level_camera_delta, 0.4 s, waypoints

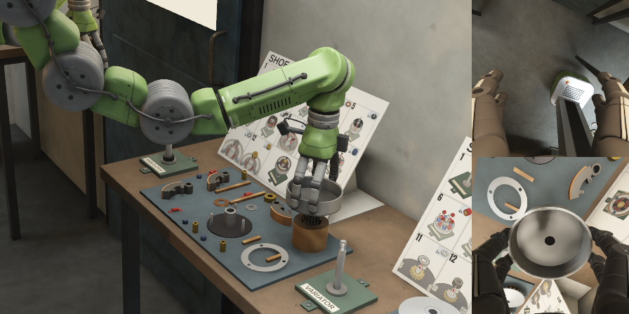R 191 633 1181, 0 100 0, 42 0 91, 99, tips 19 -59 148, 18 57 147, -18 57 147, -18 -59 147. L -401 594 1814, -1 100 0, 82 1 -58, 126, tips 18 74 147, 18 -74 147, -18 -74 147, -18 74 147. Base. Camera 762, 2 43 90, 100 -5 0

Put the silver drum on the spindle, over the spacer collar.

R478466524500500500485t500524500i500460497m500460497r500542497 L499500500500500500500 B500500500
